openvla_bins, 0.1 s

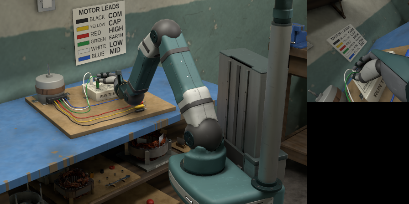R -224 -97 2002, -93 -10 35, 36 -34 87, 9, tips 15 35 125, 24 58 126, 6 61 126. Base. Camera 760, 0 -93 -37

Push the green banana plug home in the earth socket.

128 128 128 128 128 128 6 128 129 128 128 127 128 128 128 128 128 128 128
